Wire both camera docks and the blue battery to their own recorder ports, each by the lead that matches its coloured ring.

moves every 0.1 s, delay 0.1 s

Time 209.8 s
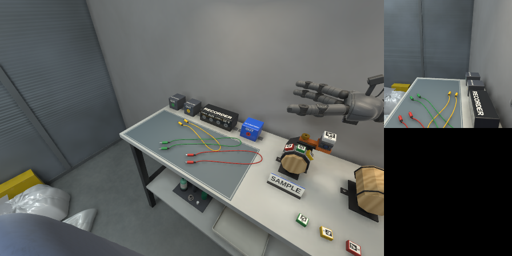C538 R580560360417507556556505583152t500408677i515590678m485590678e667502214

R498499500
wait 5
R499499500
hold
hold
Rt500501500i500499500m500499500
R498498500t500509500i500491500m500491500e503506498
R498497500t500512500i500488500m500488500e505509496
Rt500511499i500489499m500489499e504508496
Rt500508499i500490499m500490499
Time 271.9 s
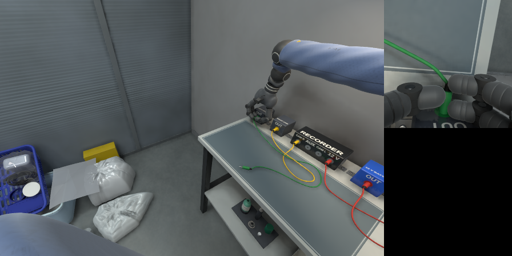C538 R584626429485598513445480581002t500486659i515509660m485511660e610530309

R498498498
hold
hold
hold
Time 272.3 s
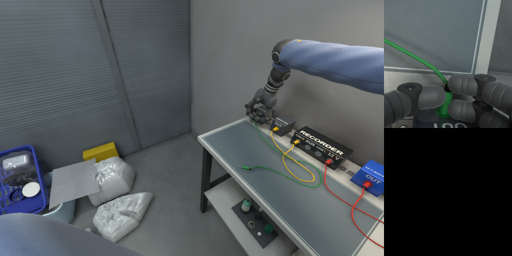C538 R583626429485598513445480581002t500486659i515509660m485511660e610530308

Rt500517489i500487492m500486492
R500499500t500506497i500495498m500495498
Rt500499500i500501500m500501500
Rt500498500i500502500m500502500
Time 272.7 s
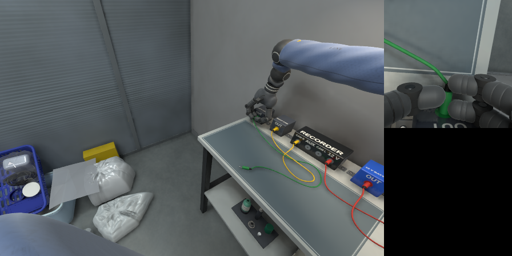C538 R584626429485598513445480582002t500485659i515510661m485511661e610530308

Rt500496500i500504500m500503500
Rt500495500i500505500m500504500
Rt500492500i500510500m500510500
Rt500495500m500511500
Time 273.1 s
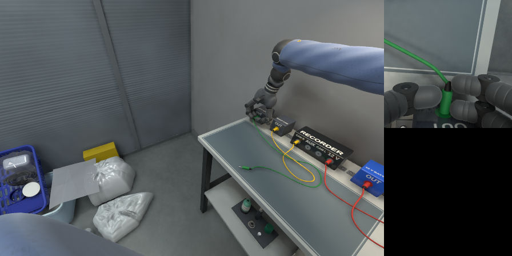C538 R584626429485598513446480582013t500479659i515515661m485516660e610530308

Rt500498499m500510499
hold
hold
hold
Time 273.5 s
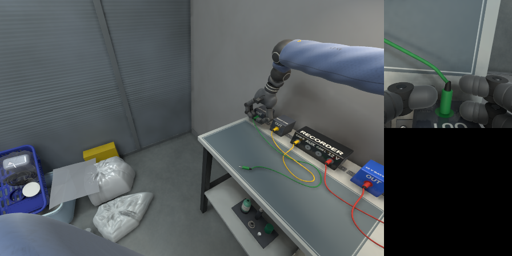C538 R584626429485598513446480582023t500477658i515521661m485524660e610530308

Rm500500501
Rm500499501
Rm500498501
Ri500500499
Rm500497500
hold
R499500499501499499500m500497500
R498501498502499499500
hold
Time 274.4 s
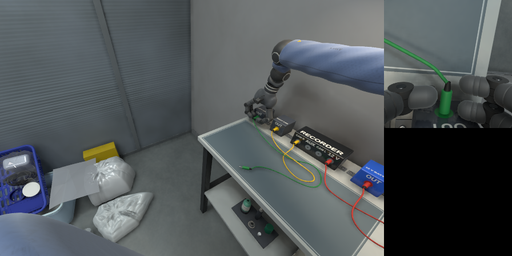C538 R583627429485598514445480581021t500477658i515521660m485521660e611530308

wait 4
R499499499
hold
hold
R499499499t500504500i500495500m500495499
Rm500495499
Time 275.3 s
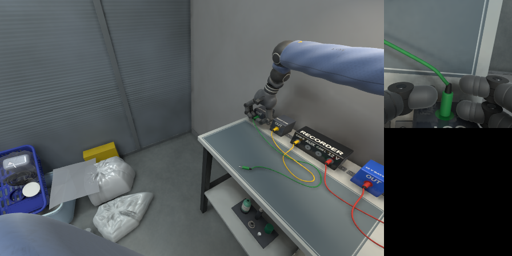C538 R583627429485598515445479581020t500477658i515521660m485520660e612530307

Rt500504500m500495500
Rt500503500i500495500m500495500
Rt500503500i500495500m500496500
Rt500503500i500495500m500495500
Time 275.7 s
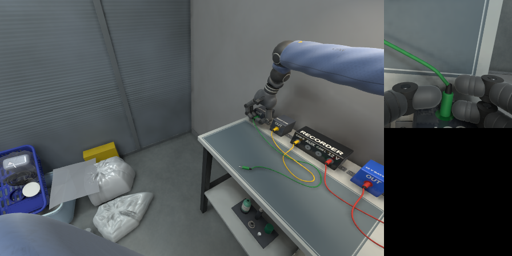C538 R583627429485598515445479581009t500482658i515515660m485514660e612530307

Rt500504500i500495500m500501500
Rt500499500i500495500m500501500
Rt500500499i500501500m500499500
Rt500504497i500498498m500494498
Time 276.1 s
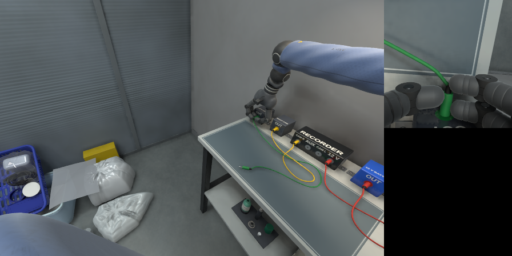C538 R583627429485598515445479581006t500484659i515510660m485514660e612530307

Rt500503499i500499499m500496499
Rt500503499
hold
Ri500498499m500496498
hold
R500499500
R502499501
R504499502t500503499
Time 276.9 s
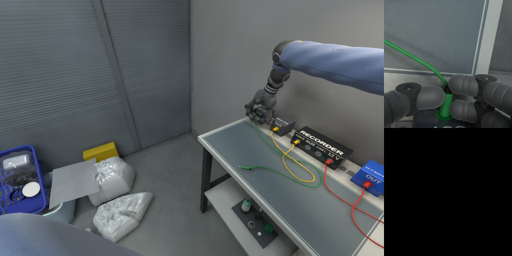C538 R583627429485598515445479581004t500485658i515510660m485513660e611530308

R506499502i500497499m500496498
R505500502t500504498m500496498
R505500502i500496498
Rt500505498m500495498
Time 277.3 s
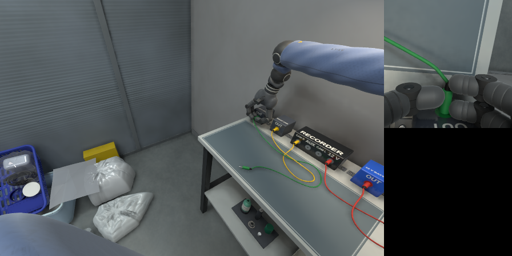C538 R584627429485598515444480580003t500485658i515510660m485512660e611530308

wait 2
R502499501t500506497i500495497m500494497
R499499499
Rt500507496i500494497m500493497
hold
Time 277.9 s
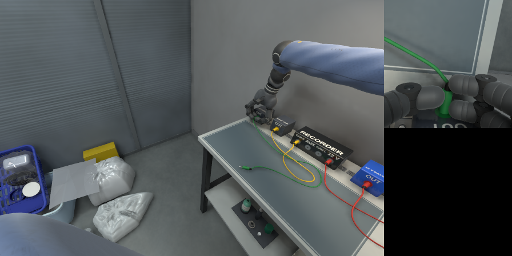C538 R584627429486598515444479580003t500485658i515510660m485512660e611530308

Rt500508496i500493497
Rt500509495i500493496m500492496
Rt500507496i500494497m500494497
Rt500502499i500498499m500498499
R501499500t500499500i500501500m500501500
Rt500497500i500502500m500502500
Rt500496500i500504500m500503500
Rt500495500i500505500m500505500
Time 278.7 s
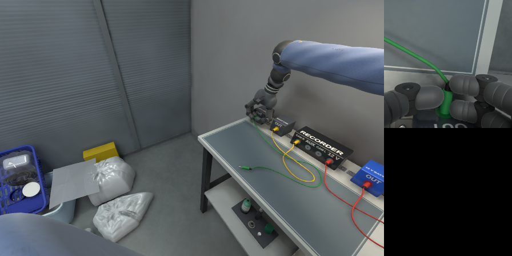C538 R584627429485598515444480581007t500482658i515512660m485513660e611530308

Rt500495500i500509500m500509500
Rm500510500
Rm500509500
Rm500507500
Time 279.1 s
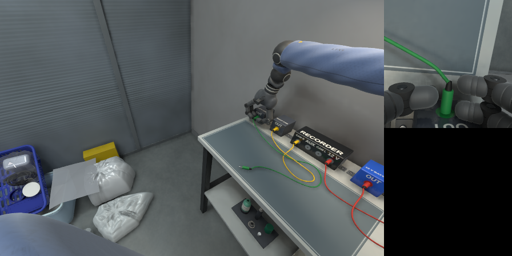C538 R584627429485598515444479581020t500478658i515520660m485521659e611530308

Rm500505501
hold
Rm500502502
Rm500501502
hold
Rm500500501
R499499500m500499501
R498499499
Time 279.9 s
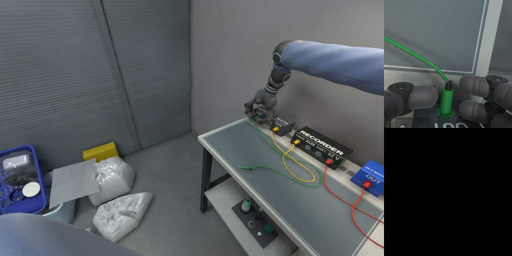C538 R584627429485598515444479581022t500477658i515521660m485523661e611530308

R498500499m500499500
Rm500499500
R498499499m500498499
hold
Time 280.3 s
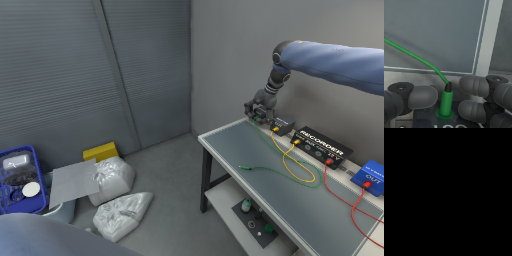C538 R584627429485598515445479581021t500477658i515521660m485522661e611530307

hold
Rt500504501i500495500m500494500
hold
Rt500504500i500495500m500495500
Rt500504500i500495500m500494500
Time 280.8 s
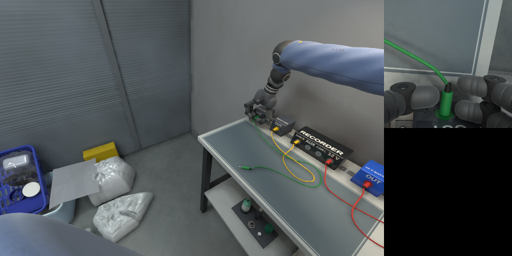C538 R583627429485598515445479581013t500481659i515517660m485517661e611530307

Ri500495500m500494500
Rt500504500i500495500m500494500
Rt500499500i500495500m500499499
Ri500495500m500500499
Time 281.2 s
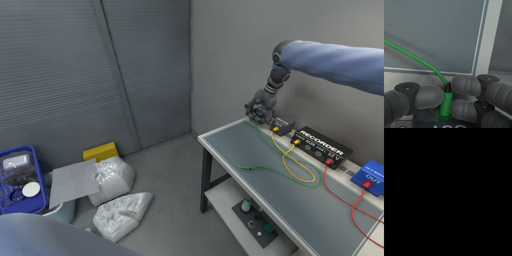C538 R583627429485598515445479581005t500484659i515511660m485512661e611530307

Rt500506496i500496497m500493496
Rt500513492i500493495m500488494
Rt500510495i500495496m500491496
hold
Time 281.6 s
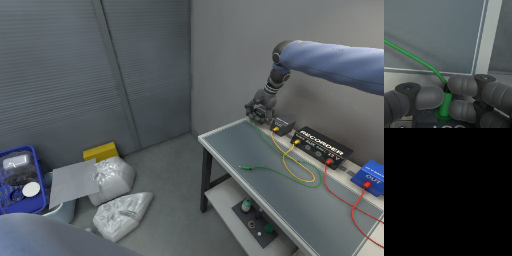C538 R583627429485598515445479581003t500485658i515509659m485511660e611530307

Rt500509495i500494496m500491496
Rt500510495i500493496
hold
R500499500i500492495m500490495
R502499501t500511494m500489495
R504499502
R506499503i500491494m500489494
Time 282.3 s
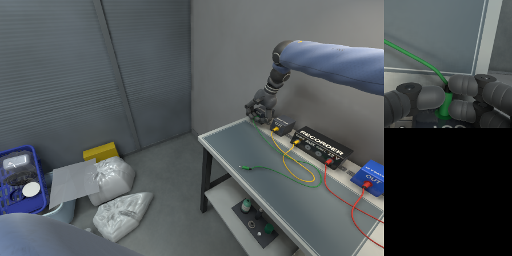C538 R584627429485598515444479581002t500485658i515509660m485511660e611531308

R507499503t500512493i500490494m500489494
hold
Rt500513492m500488493
hold
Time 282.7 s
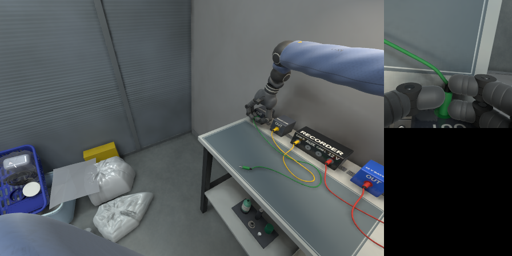C538 R584627430485598515444480581002t500485658i515509660m485511660e611531308

Rt500514491i500489493
R505499502m500487492e493497504
R502499500e495497503
R499499499t500515490i500488493m500486492e498501502
hold
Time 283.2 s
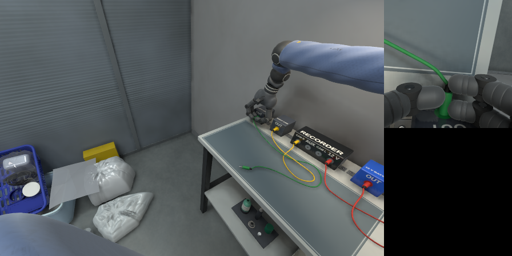C538 R584627429486598515444480581002t500485658i515509660m485511660e611529308

hold
Rt500514491i500489493m500487493
R501499499t500506497i500495498m500494498
Rt500499500i500501500m500501500
Rt500498500i500502500m500502500
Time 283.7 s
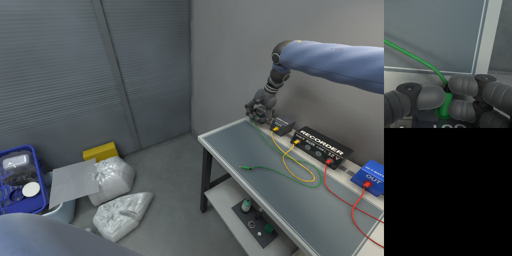C538 R584627429486598515444479581003t500485658i515510660m485512661e611529308

Rt500497500i500503500m500503500
Rt500496500i500504500m500503500
Rt500493500i500510500m500509500
Rt500495500m500510500
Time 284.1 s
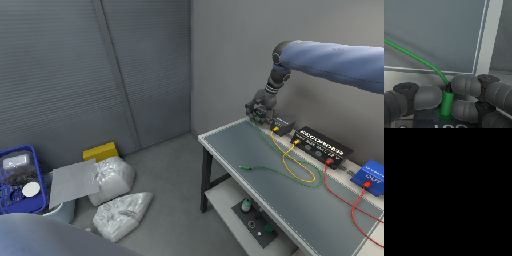C538 R584627429486598515445480581012t500480658i515515660m485515660e611529307

Rm500509500
Rm500506500
R499498500
hold
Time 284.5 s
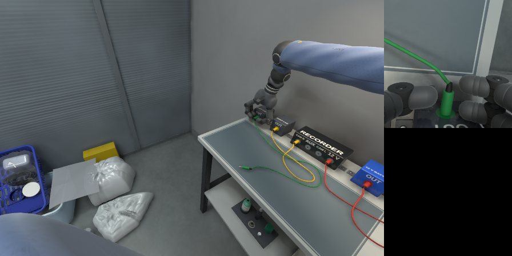C538 R584627429485598515445479581023t500477658i515521660m485524660e611529307

R499496499m500501500
R499491498m500499500
R499483495
R496471485m500498500
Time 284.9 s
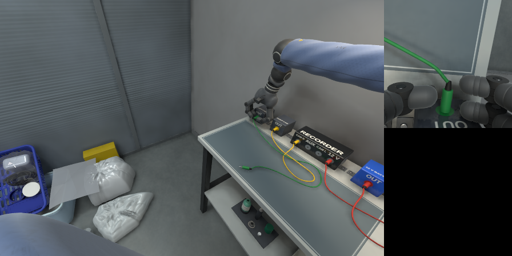C538 R584624428485598515445479581023t500477658i515521660m485524660e612527306

R492462474500498499500m500497500e513468483
R486464461501493497500e520460474
R481471453503486495500e525463469
R480482453508479491500e530471465
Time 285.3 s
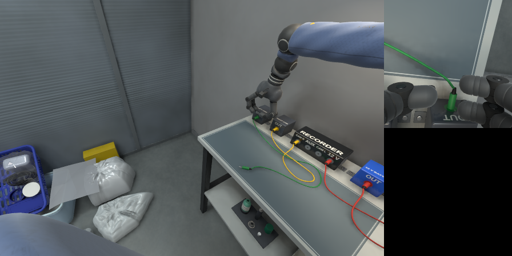C538 R579610414488598516436480574021t500477658i515521660m485521660e621513295

R481489457513474487500e529473464
R482493461518471483500
R482495463520471481500
R482497463519472480500e521487471
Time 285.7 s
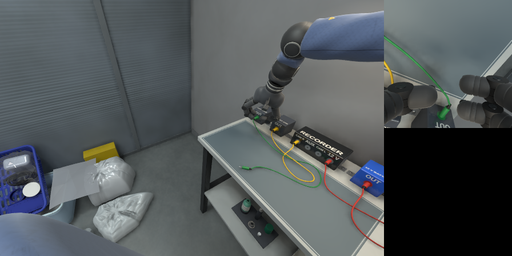C538 R572607398501593537409485539021t500477658i515521660m485521660e632501280

R482499464517472479500
R482501464511470479500
R482501463505469480500
R481502463499469482500
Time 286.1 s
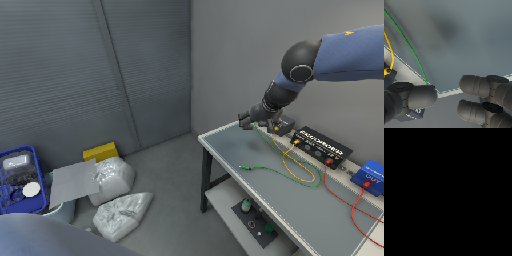C538 R564607384507583555401511496021t500477658i515521660m485521660e635494272

R483503464493469483500e496483491
R484504467486469486500e491482495
R483505469479469488500e486484502
R484507472474469491500e481488510
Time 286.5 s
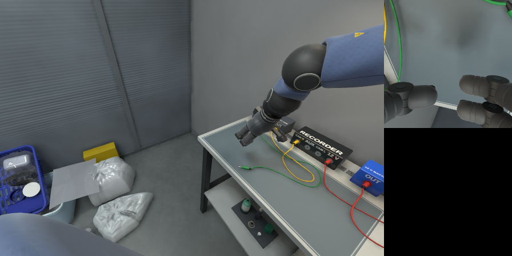C538 R558609369503590543417526450021t500477658i515521660m485521660e631487270

R485508474472469493500e476491517
R486511475474470495500e474494520
R486513476477471496500
R488515480484476497500
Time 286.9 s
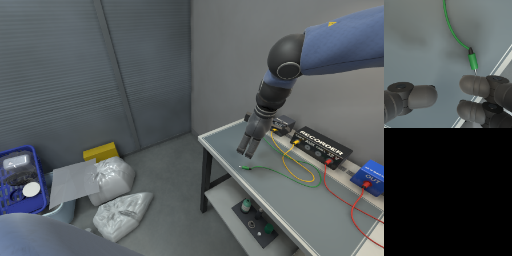C538 R552614357499600509450508414021t500477658i515521660m485521660e621483277

R490517485491482498500
R494516490496490499500
R497512495498496500500
hold
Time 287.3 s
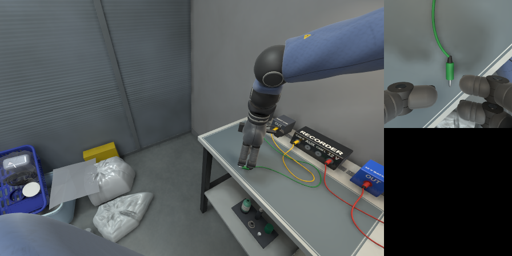C538 R550620353500600501466501406021t500477658i515521660m485521660e618485281

R498501500
hold
hold
R506510497500498500500
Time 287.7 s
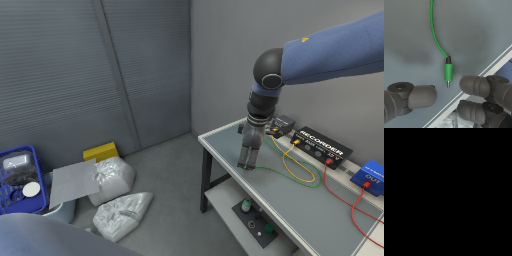C538 R549621353500600501466501406021t500477658i515521660m485521660e618485281

R511520495500496500500
R511525495499496500500e507513504
R507521497
R503515499500499499500
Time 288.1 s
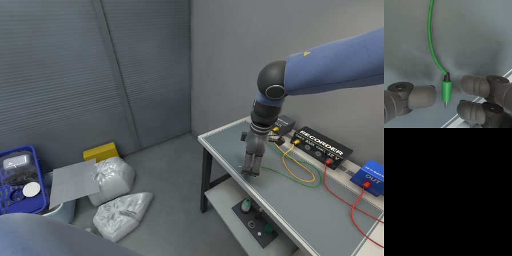C538 R553630351500600500470499405021t500477658i515521660m485521660e621490283

R501511499
hold
hold
hold
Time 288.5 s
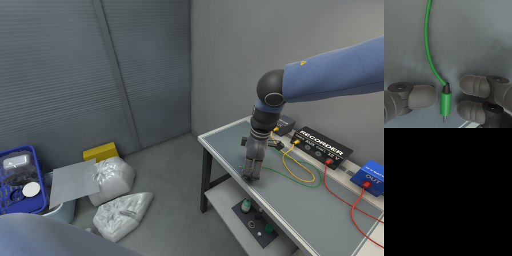C538 R554633351500600500470500404021t500477658i515521660m485521660e621491284

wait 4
R499499501
hold
hold
hold
R498500499t500504500i500495500m500495500
hold
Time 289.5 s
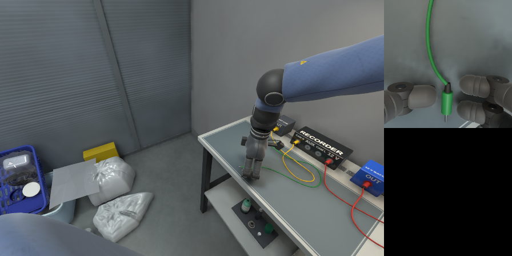C538 R554633351500600500470500404021t500477658i515521660m485521660e621491284

Rt500504500m500495500
Rt500503500i500495500m500495500
Rt500503500i500495500m500495500
Rt500503500i500495500m500495500
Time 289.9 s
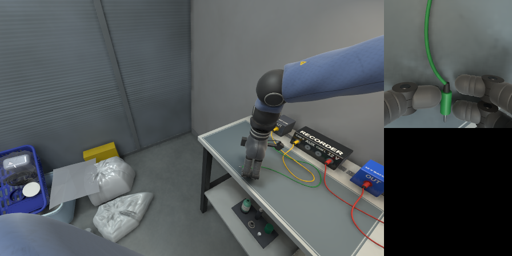C538 R554633351500600500470500404010t500482658i515515660m485514660e621491284

Rt500504500i500495500m500495500
Rt500499500i500495500m500501500
R499500500t500503498i500498498m500497498
Rt500511493i500492495m500491495
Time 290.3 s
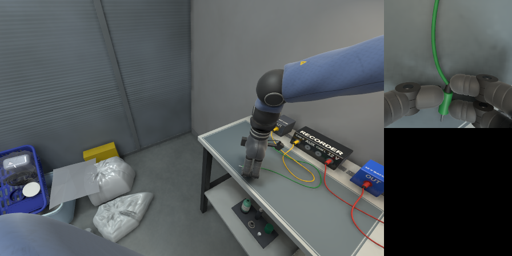C538 R554633351500600500470500404005t500483659i515510660m485512660e621491284

Rt500518488i500487491m500485491
Rt500514491i500490494m500488493
Rt500515492i500489495m500487494
hold
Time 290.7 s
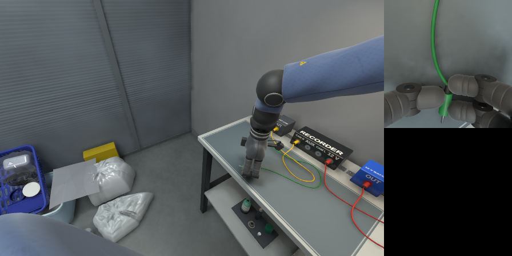C538 R554633351500600500470500404002t500485658i515509659m485511659e621492284

R499498500i500489494
R499492500t500517489i500486492m500485492
R500484500500501500500t500518488i500485492m500484491
R506472499501507500500
